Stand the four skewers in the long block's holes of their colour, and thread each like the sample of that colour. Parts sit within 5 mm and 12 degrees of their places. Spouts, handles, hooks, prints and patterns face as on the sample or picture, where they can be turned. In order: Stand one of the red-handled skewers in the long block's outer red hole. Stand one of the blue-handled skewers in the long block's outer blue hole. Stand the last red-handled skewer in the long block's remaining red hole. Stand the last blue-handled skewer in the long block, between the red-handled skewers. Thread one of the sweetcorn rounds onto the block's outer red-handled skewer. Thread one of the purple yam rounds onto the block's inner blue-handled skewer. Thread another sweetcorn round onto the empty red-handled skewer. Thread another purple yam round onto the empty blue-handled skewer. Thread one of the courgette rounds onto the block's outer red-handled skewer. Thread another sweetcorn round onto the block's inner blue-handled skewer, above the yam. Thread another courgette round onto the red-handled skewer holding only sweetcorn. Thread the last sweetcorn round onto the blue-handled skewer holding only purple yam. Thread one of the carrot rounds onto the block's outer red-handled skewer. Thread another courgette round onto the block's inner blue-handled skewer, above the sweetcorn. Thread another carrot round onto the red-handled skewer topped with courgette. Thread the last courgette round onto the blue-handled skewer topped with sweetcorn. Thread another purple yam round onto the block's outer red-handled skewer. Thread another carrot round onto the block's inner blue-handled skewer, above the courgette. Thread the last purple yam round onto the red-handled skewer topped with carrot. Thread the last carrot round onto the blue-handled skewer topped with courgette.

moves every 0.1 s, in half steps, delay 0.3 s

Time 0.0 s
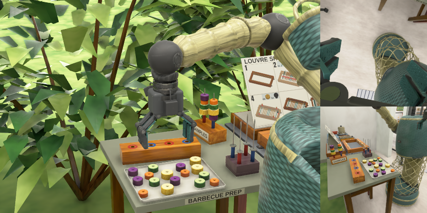C520 R498642564500600500595500531112e584588649

hold
R506500509
R513502522
R526506545
R542510567498502499500
R552510584
R558510592500502500500
R558510592501504498500
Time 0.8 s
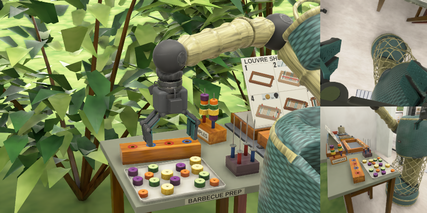C520 R504643573500600500595500531112e591590656

R558510592501504498460
R556512592501504498460
R556512592501504498460
R557512593501504498460
R557510593500504500460
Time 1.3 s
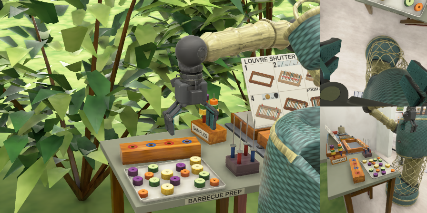C520 R519646599500600500596500528101e615597671

R557510593500504500460
R557512593501504498469
R557512591501504498500
R557512591501504498500e587538518
R556512592501504498500
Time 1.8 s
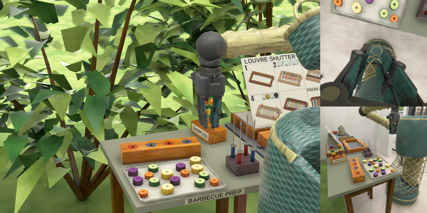C520 R535649625500600500597501524018e641606681

R554514594501504498500
R556514592
R557514591501504498500
R554514588e570532500
R550514586502502501500e566536499
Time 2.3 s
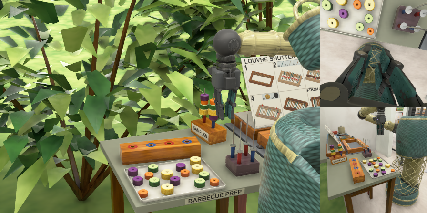C520 R549653648500600499598500521018e660614683

R541512571
R529510547
R513506522501502498500
hold
hold
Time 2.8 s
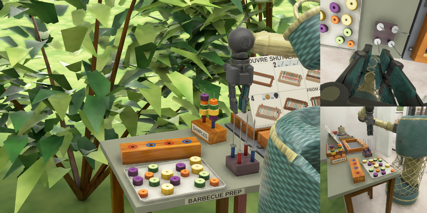C520 R564657670499600499598501519018e681624683

hold
R500504500
R504528505
R506552509
R504552508
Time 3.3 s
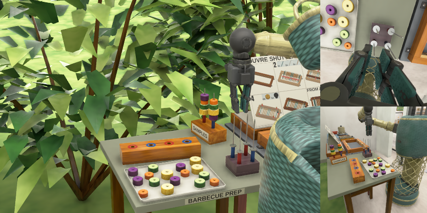C520 R564657671500600500598500518018e681624683

R502540501
R500534497
R500536497e504526505
R500532500
R499524502
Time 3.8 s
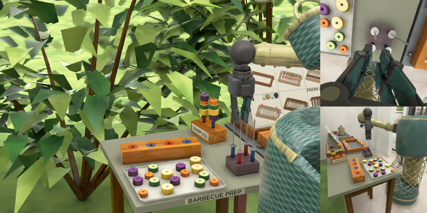C520 R565669673500600500598500518018e684629684

hold
R500502497
R501500498500498500482
R500500500
R500498500500500500500
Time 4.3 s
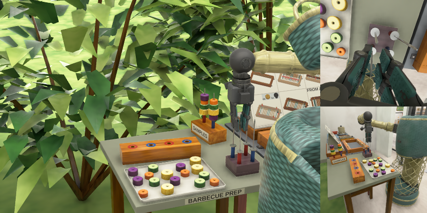C520 R565675673500600500598500518018e684633685

R498498499
hold
hold
R500484500
R500468500
R498450499
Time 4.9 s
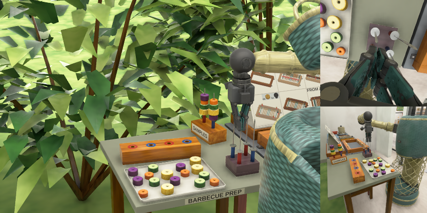C520 R565675673500600500598500519003e684633685

R494440501
R474446508
R450462517
R423478525e425490513
R409486531
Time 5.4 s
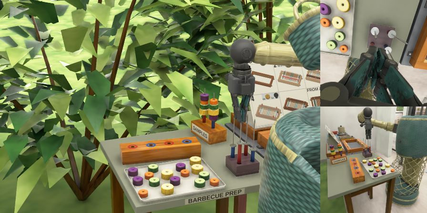C520 R564663673500600500598500518003e681626684

R402492534
R400496532
R399498534
R398500536
R399502534e404502498
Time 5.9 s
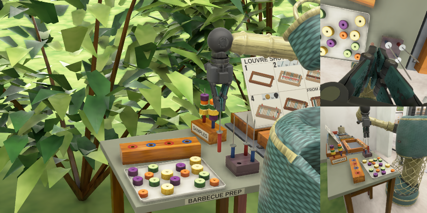C520 R545658680501600499598499519003e662623686

R400502532e404506495
R401502535503500502500
R399504534
R399504534
R399504534
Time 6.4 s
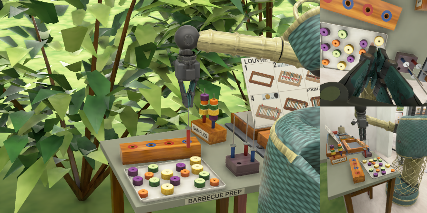C520 R515658690501600499598499519003e630622685

R401504535
R402506534
R405506533
R413504529
R436502522
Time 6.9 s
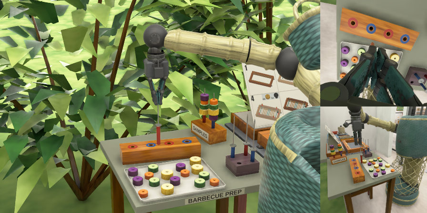C520 R488659700501600499598500519003e600623677

R459502514
R483500510
hold
hold
hold
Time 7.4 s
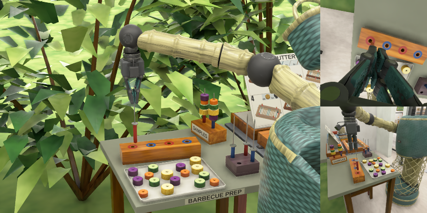C520 R470660705501600499598500519003e582625668

R494512498
R490524497
R492524497
R498518499
R501516498
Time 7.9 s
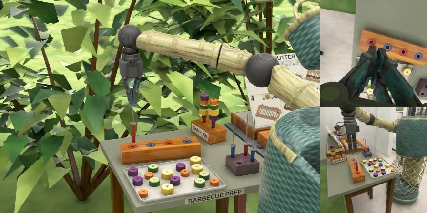C520 R469662706500600500598500519003e581626668

R500522500
R500530500
R500532500
R500528500
R501522498
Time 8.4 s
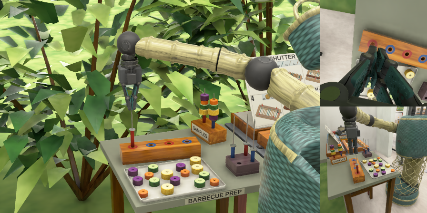C520 R468668706500600500598500519003e582629669

R501518498
R500512500
R500506500
R498502499
hold
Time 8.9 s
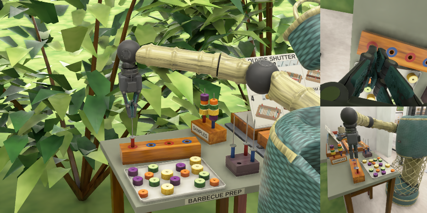C520 R469675706500600500598500518003e583632671

hold
R500502500500500500514
hold
hold
hold
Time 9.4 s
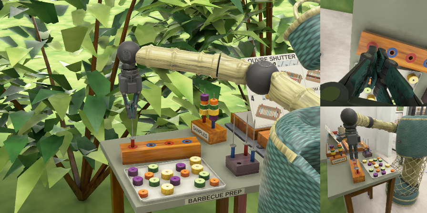C520 R468675706500600500598500518003e582632671

hold
hold
hold
R504494485
R507486468
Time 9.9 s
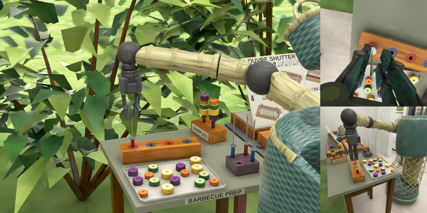C520 R468675706500600500598500519020e583632671

R514472445
R522464428500500500497
R530458417500500500497
R537456415500500500497
R547454418e550476517
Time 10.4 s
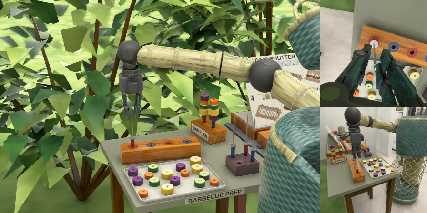C520 R471671697500600500598500519020e589628673

R558456426
R575458441
R587464458
R597472478
R602482497
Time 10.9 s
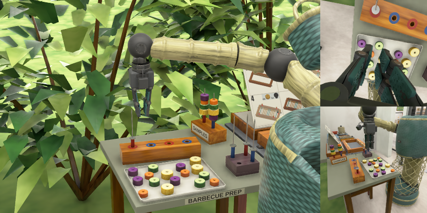C520 R483659675499600502598500519017e605620678

R605490514497500498500
R603496526
R603504533e600516520
R601508536e598522516
R599512538e602498504
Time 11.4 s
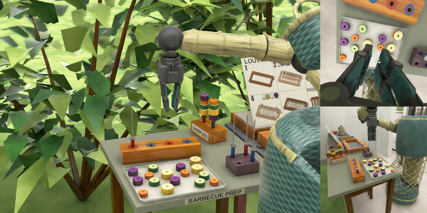C520 R510654673499600501598500519017e631618684

R598514536e605478494
R601514532
R599518528
R597522521
R587520511
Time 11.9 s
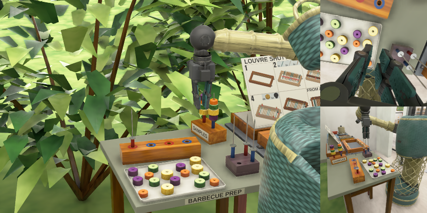C520 R537657682500600501598500519017e659619685

R564514501
R541510496
R518506496
R504502498498500499500
hold
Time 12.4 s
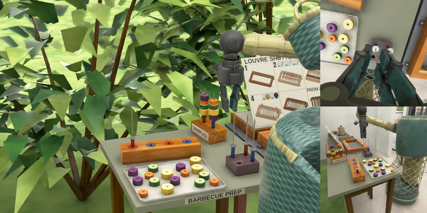C520 R560662686500600501598500519017e680622683

hold
R498506499e498510503
R498516499
R498524499
R500528500
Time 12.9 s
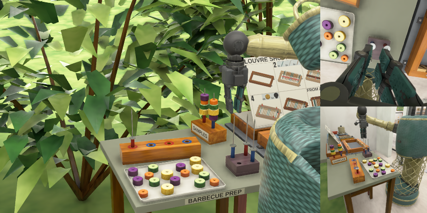C520 R561663685500600500598500519017e680623683

R500534500
R500536500
R500532500
R500522497
R500510497
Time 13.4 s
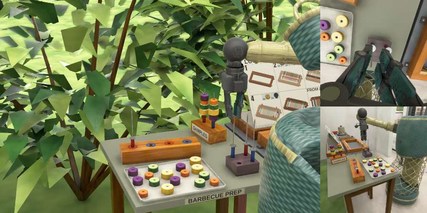C520 R561670685500600500598500519017e680627684

hold
hold
R500500500500500500483
hold
R498500499
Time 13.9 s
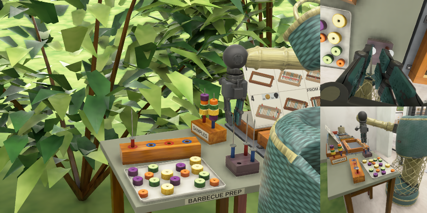C520 R561674685500600500598500519017e681629684

hold
hold
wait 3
R500486500
R500470500
R498452499
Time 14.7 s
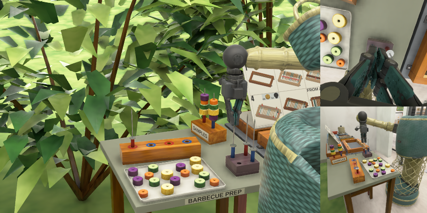C520 R561675685500600500598500519003e681629684

R497442500e492478497
R484444511
R469458524
R447472540
R429484551
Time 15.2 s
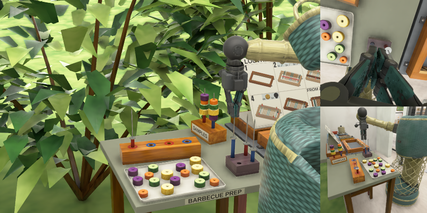C520 R561663686500600500598500519003e679623684

R421494558
R419500561
R421504561e417506507
R423508559e418512506
R424510558
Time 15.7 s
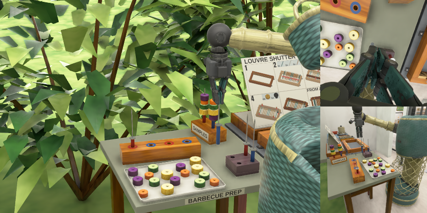C520 R544658699501600499598500519003e659620686

R431508551
R449506537
R469504524
R486502512
hold
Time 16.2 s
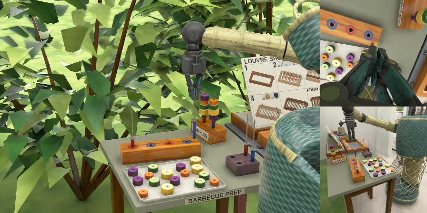C520 R524660714501600499598500519003e638622686

hold
hold
R498510499
R494520498
R496520499
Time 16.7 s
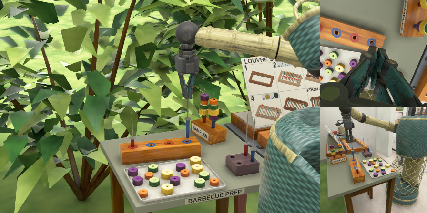C520 R521660716500600500598500519003e636622686

R498516499
R500516500
R500522500
R500528500
R500532500
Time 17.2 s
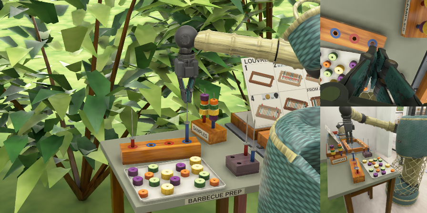C520 R521664716500600500598500519003e636624687

R501530498
R500524497
R498516499
R498512499
hold
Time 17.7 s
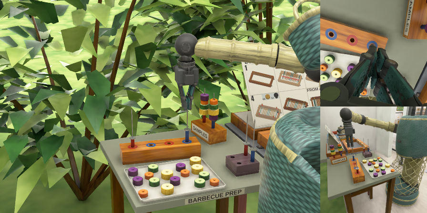C520 R521672716500600500598500519003e637628688

hold
R500500500
hold
R500500500500500500514
hold
hold
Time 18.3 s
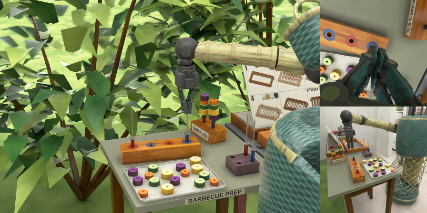C520 R521674716500600500598500519003e637629688

hold
hold
hold
R502494487
R507486470
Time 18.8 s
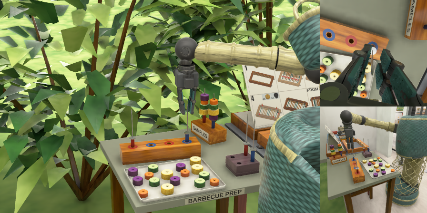C520 R521675716500600500598500519020e637629688

R514474448
R522464431500500500497
R534458423500500500497e542480497
R546456422e551480496
R564458435e564480495
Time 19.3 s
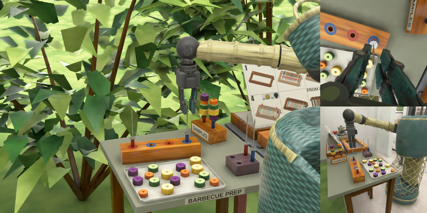C520 R523671708500600500598500519020e642625688

R577464451
R592474472
R602486492
R604496506
R601504509e595518487
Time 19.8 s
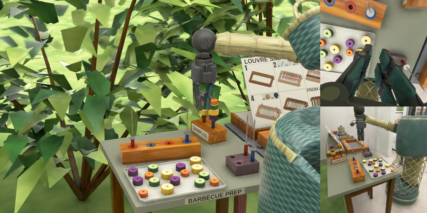C520 R537661691500600501598500519017e656621686

R595512504e591524486
R587516498
R565514494
R540510490
R516504492
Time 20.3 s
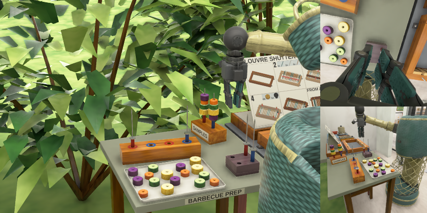C520 R566661691499600501598501519017e687625682

hold
hold
hold
R500508500
R498516499500502500500
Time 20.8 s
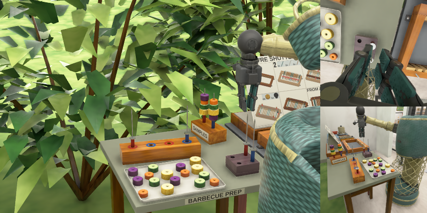C520 R574662689500600500598500519017e692626680

R498524499
R500528500
R500534500
R500536500
R498532499
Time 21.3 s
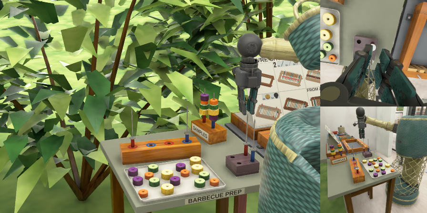C520 R574667689500600500598500518017e692627681

R498522499e499518504
R500510500
R500502500
hold
R498500499500500500483
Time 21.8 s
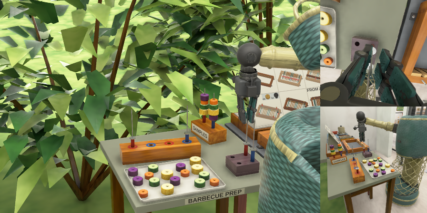C520 R574674690500600500598500518017e693632681

hold
hold
hold
hold
hold
R500486500
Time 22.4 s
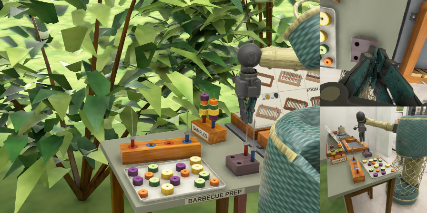C520 R574675689500600500598500518003e693632681

R500468500
R498450499
R496442499
R479446504
R458456513
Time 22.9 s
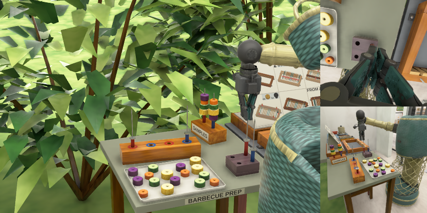C520 R574668690500600500598500518003e693629681

R430474522
R411486528e412492521
R404492530
R404496530
R404500530
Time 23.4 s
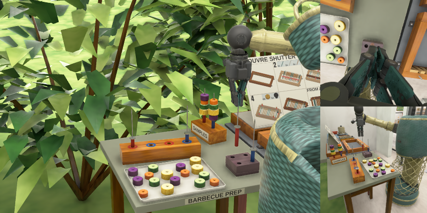C520 R560658694500600499598500518003e678623684

R401502531
R401506531
R403508532
R403508532
R404508530
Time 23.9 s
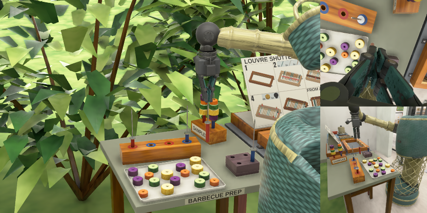C520 R534658703500600499598500518003e651621686

R408510528
R418510526
R437508520
R462504514
R482502507
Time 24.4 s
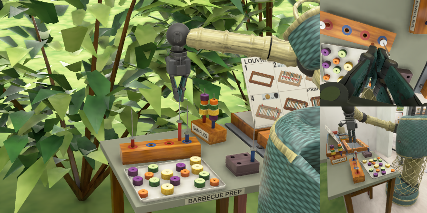C520 R511660710500600499598500518003e629621685

hold
hold
hold
R498506499
R498512499
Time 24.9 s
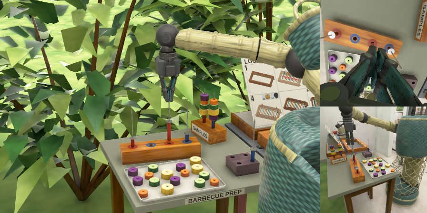C520 R503661713500600500598500518003e619622683

R500514500e499514504
R500514500
R501518498
R501522498
R500528500
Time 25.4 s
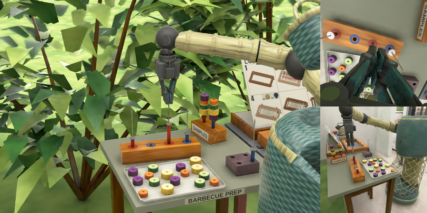C520 R503664713500600500598500518003e619624684

R499532502
R500530500
R501524498
R501516498
R498510499
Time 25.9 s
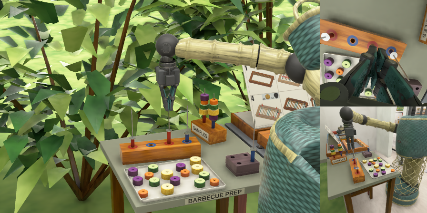C520 R503671713500600500598500518003e619627685

R498506499
hold
hold
R500500500500500500514
hold
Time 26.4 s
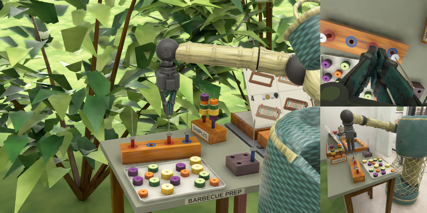C520 R503675712500600500598500518003e620629685

hold
R500500500
hold
hold
R504494485
R507484468
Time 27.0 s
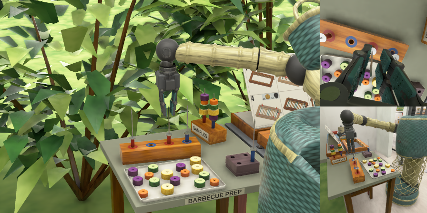C520 R503675713500600500598500518020e620629685

R512472444
R520462424500500500497
R531458413498500499497
R542456411498500499497
R552456419e552476501
